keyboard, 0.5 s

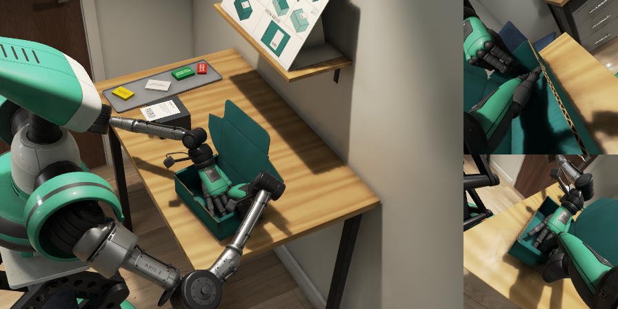R 44 1202 1094, 3 100 -2, -57 3 82, 3, tips 16 39 121, 23 57 123, 7 57 122, -10 43 56, -22 42 51. L -28 1268 1187, 4 100 -4, -58 5 81, 28, tips 57 -104 74, 26 -141 100, 5 -153 103, -18 -145 97, -40 -122 85. Base. Camera 1255, 1 66 75, 100 -2 0

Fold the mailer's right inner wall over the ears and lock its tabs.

R> x3 L> f8 z2 index 1 -1 -1 middle 0 -2 -2
